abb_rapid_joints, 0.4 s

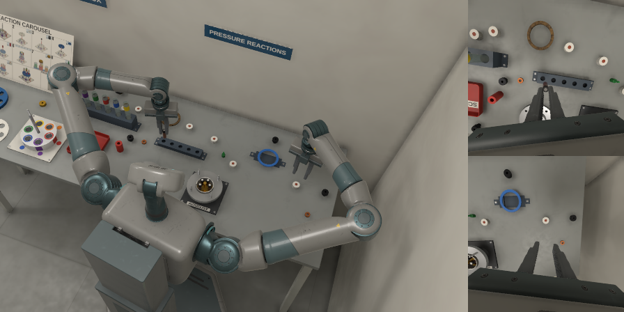R joints 120 55 -105 110 -70 94 -124, 537 -319 202, -1 0 -100, -4 -100 0, 36. L joints 119 53 -114 123 104 -81 91, 497 278 119, 0 0 -100, 44 -90 0, 14. Torso joints 585. Base. Camera -421 -423 1623, 52 21 -83, 46 -89 6
T_ROB_R: MoveAbsJ [120.1,54.8,-105.0,109.9,-70.5,93.6,-124.4], vmax, fine, tool0;
T_ROB_R: g_MoveTo 36.1;
T_ROB_L: MoveAbsJ [119.3,53.5,-114.4,122.7,104.1,-80.6,90.7], vmax, fine, tool0;
T_ROB_L: g_MoveTo 13.6;
Set_torso [584.8];
Set_base [0.0,0.0,0.0];

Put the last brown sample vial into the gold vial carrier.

T_ROB_L: MoveAbsJ [121.9,42.7,-109.4,126.7,110.4,-79.1,104.2], vmax, fine, tool0;
T_ROB_L: g_MoveTo 8.7;
Set_base [0.0,0.1,0.0];
